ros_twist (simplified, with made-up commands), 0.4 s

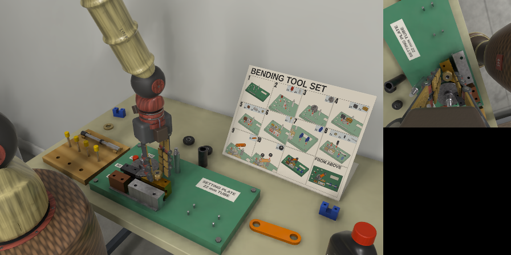R 407 6 101, -1 -1 -100, -100 5 1, 36. Base. Camera -3 -655 754, 53 65 -55, 76 -65 -3

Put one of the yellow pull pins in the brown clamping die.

twist: {linear: {x: -0.017, y: 0.060, z: 0.131}, angular: {x: 0.00, y: -0.01, z: 0.11}}
gripper: {position: 0.027}
cmd_vel: {linear: {x: 0.000, y: 0.000}, angular: {z: 0.000}}
